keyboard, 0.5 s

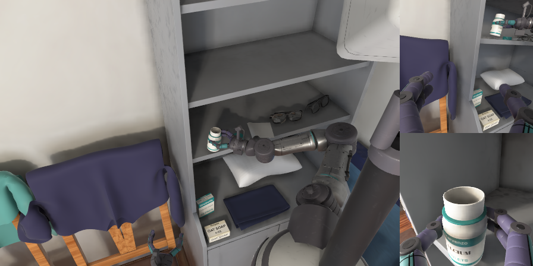R 26 639 742, -88 5 48, 48 1 88, 36, tips 0 -25 96, 8 22 96, -8 22 97. L -123 737 440, 9 0 100, 100 0 -9, 70, tips 0 41 96, 8 -40 97, -8 -41 96. Camera 1798, -3 64 77, 100 4 0

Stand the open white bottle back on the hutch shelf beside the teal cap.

R> a2 f11 w48 e13 x15
